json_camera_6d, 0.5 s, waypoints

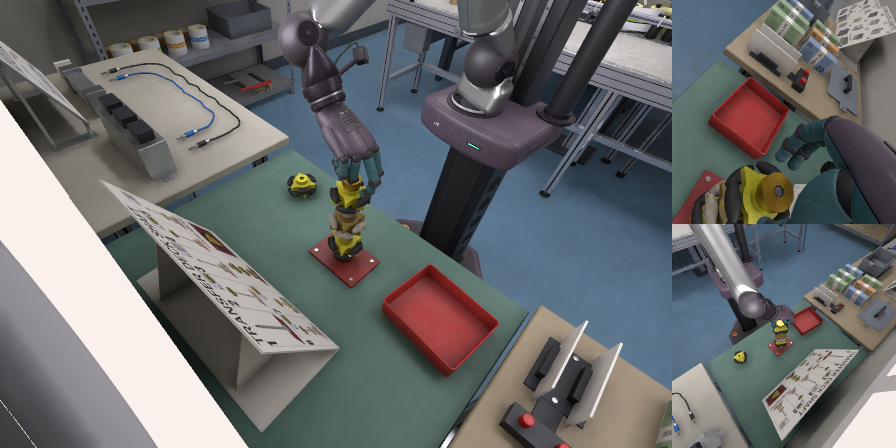R 32 -82 622, -4 67 74, 68 56 -47, 54, tips 15 12 124, 24 81 125, 6 81 125, -10 40 66, -22 39 60. Camera 655, 4 -67 -74
{"arm": {"position": [0.032, -0.082, 0.622], "rotation": [0.730, -0.489, 0.478, 0.682, 0.562, -0.467], "gripper": 0.054, "thumb": [0.015, 0.012, 0.124], "index": [0.024, 0.081, 0.125], "middle": [0.006, 0.081, 0.125], "ring": [-0.010, 0.040, 0.066], "little": [-0.022, 0.039, 0.060]}}

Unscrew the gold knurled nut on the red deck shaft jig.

{"arm": {"position": [0.031, -0.083, 0.623], "rotation": [0.979, 0.178, -0.101, -0.200, 0.727, -0.657], "gripper": 0.054, "thumb": [0.015, 0.012, 0.124], "index": [0.024, 0.081, 0.125], "middle": [0.006, 0.081, 0.125], "ring": [-0.010, 0.040, 0.066], "little": [-0.022, 0.039, 0.060]}}
